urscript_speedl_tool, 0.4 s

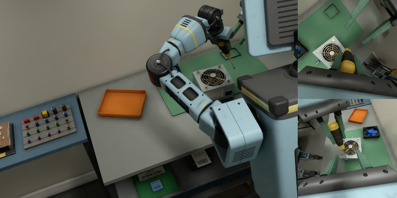R 271 951 1255, -65 69 -32, -43 1 90, 55. L 213 953 1202, 34 92 16, 77 -18 -61, 31. Base. Camera 1235, -9 71 69, 99 13 0

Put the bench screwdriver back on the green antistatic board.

speedl(in_tool([0.000, 0.001, -0.001, 0.00, 0.00, 0.00]), a=5) # right
rq_move(128) # right
speedl(in_tool([0.000, -0.017, 0.021, -0.02, 0.29, 1.82]), a=5) # left
rq_move(255) # left
set_base([0.000, 0.000, 0.000])
